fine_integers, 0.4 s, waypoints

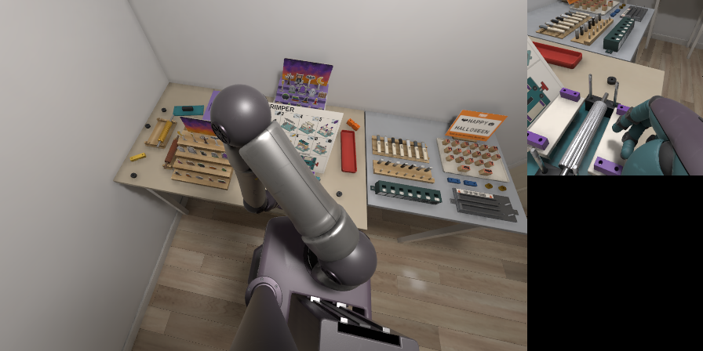R 304 119 107, 50 1 -87, 2 -100 0, 49, tips 15 8 127, 18 89 128, 5 54 107, -10 40 66, -21 39 60. Base. Camera 1 168 880, 42 8 -90, 19 -98 0
30430,11934,10662,-30321,-245,-8116,4887,1457,762,12661,1774,8885,12778,494,5412,10738,-954,3970,6575,-2109,3902,5963,0,0,0

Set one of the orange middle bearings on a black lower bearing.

30427,11939,10658,-30321,-244,-8115,9600,1507,-1152,12317,2372,10602,12422,596,10619,12578,-956,3973,6533,-2090,3902,5979,-1,-4,0
